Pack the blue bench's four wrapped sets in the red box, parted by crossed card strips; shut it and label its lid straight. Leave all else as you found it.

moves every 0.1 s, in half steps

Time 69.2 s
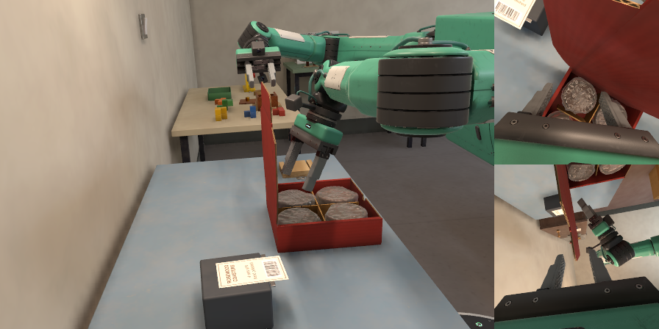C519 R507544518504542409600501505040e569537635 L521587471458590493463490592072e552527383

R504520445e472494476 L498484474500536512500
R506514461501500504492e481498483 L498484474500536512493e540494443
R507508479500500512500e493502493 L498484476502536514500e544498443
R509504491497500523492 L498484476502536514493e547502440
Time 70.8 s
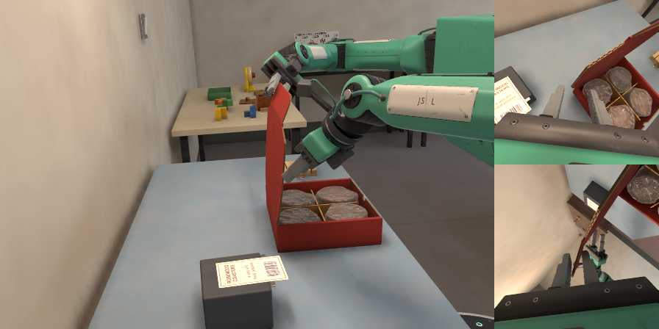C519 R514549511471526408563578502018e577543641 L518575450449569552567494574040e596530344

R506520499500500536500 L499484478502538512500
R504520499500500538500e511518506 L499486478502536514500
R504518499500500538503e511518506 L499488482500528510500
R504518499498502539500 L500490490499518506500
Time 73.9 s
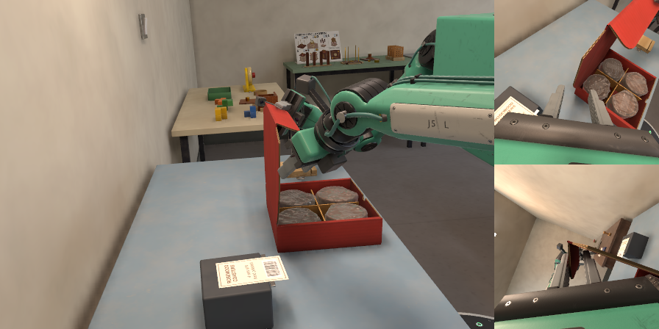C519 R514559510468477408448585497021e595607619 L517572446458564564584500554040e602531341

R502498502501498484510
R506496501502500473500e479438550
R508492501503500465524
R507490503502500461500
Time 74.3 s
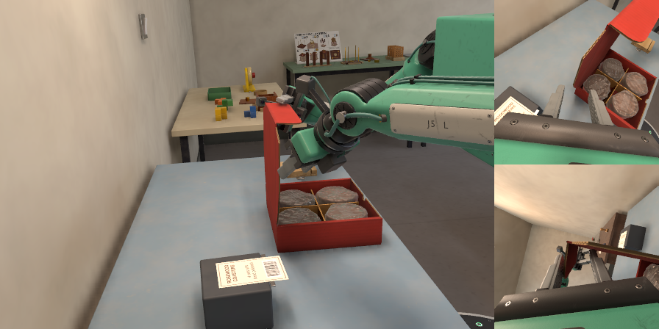C519 R514558510465485408463593498046e591595629 L517572446458564564584500554040e603532341

R507488505502500461517
R509486507502500461500
R510484513502500463507
R517486530501500469500
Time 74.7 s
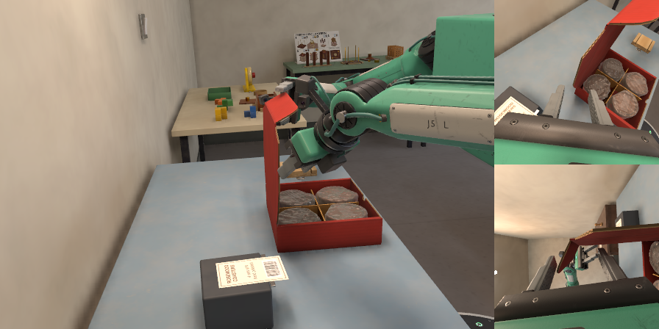C519 R515555512462496408490600499070e587573640 L517572446458564564584500554040e603532341

R523490547503500477495
R525496555505498491500
R522500551510494502500
R514506538516492514500
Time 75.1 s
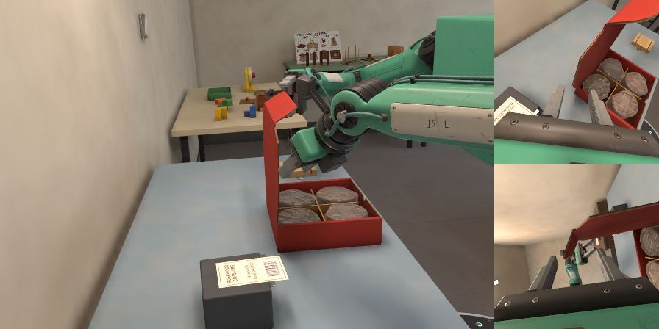C519 R520555522463503407499600503065e596569646 L518572446458564564584500554040e603532341

R506510523522490523493
R502514514524488527500
R502512512526488526500 L502500500
R502512512526488526500
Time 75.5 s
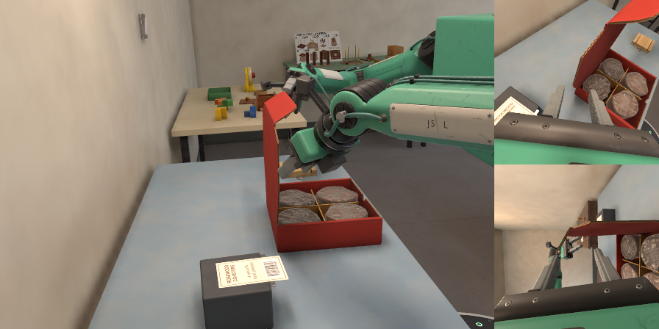C519 R520557526469513406481596520058e598569647 L517572446458564564584500554040e603532341

R500512514525488529492
R500514514524488527500e494490501
R500514514526488526500
R500512514526490526500
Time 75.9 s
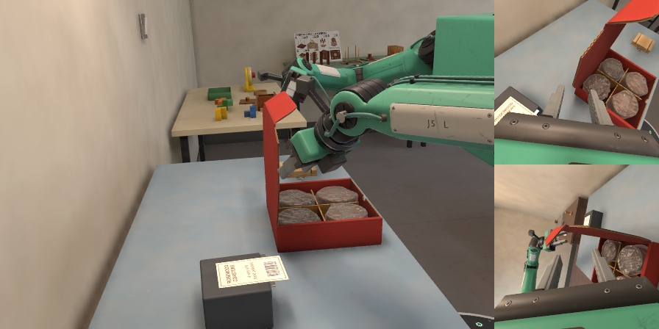C519 R520560529474525407460585534050e597566647 L517572446458564564584500554040e603531341

R500512514524490527495
R498512514524488527500
R496512515526488526500
R494514513527488528500
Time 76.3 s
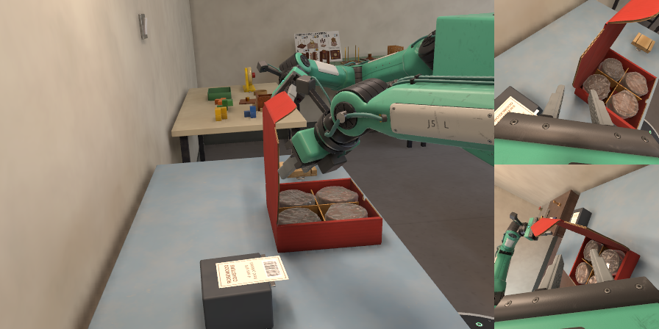C519 R519563532475537411442568545045e595565647 L517572446458564564584500554040e603531341

R492514511526488526500
R491514509526490526500 L502498500
R491512509526490526495
R492512511526488526500
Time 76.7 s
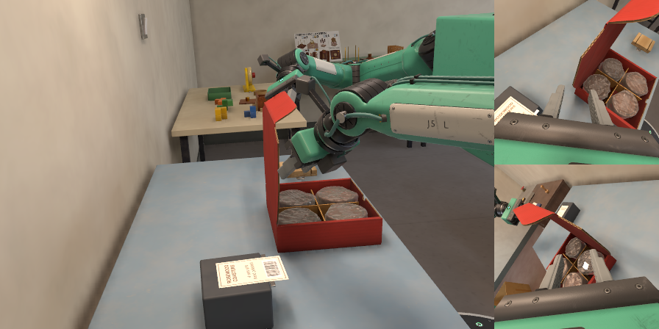C519 R517567534473549417427546550040e593564646 L517572446458564564584500554040e603531341

R490512514524488527500
R490514512524488527500
R490512512527488528500
R490512512526490526500
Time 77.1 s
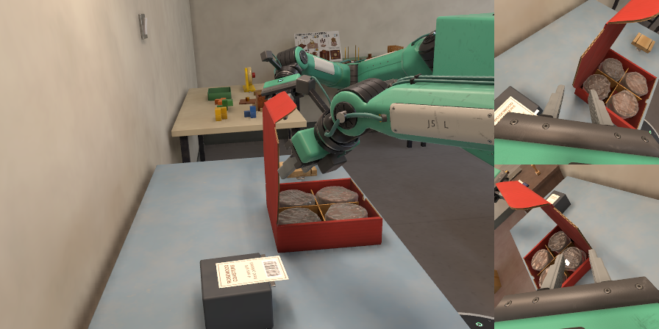C519 R514569537470558425416521550040e591563646 L517572446458564564584500554040e603531341

R492512511524490525500
R493508509519492519500
R497504507512494514500
hold
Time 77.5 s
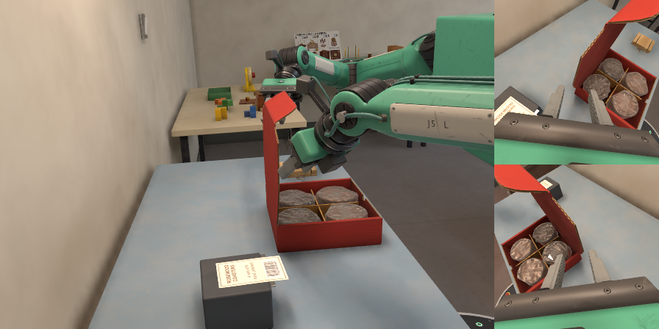C519 R513572539465564431411501546040e590562645 L517572446458564564584500554040e603531341

R502500500502500502500
R502498500
hold
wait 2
R500498502
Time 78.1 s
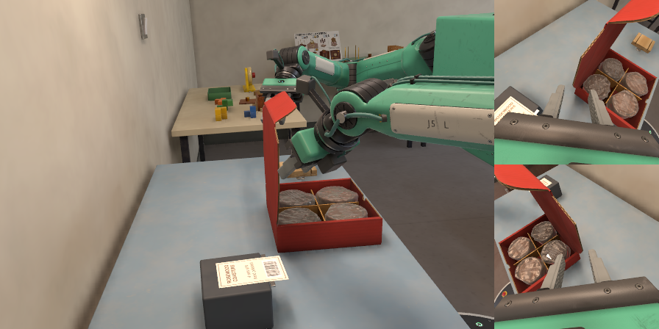C519 R513572539465564432411500546040e589562645 L517572446458564564584500554040e603531341

hold
R502500502
R502500502
hold
